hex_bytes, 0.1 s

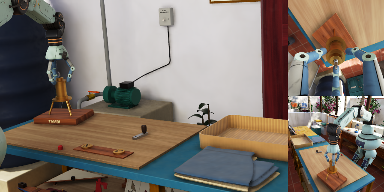R -391 372 2025, 0 100 0, -100 0 -2, 58, tips 0 -37 147, 31 19 146, -32 19 147. Base. Camera 1244, -2 23 97, 100 8 0

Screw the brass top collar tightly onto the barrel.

8008008007F980A57F97A800800800800800800800800800800800800
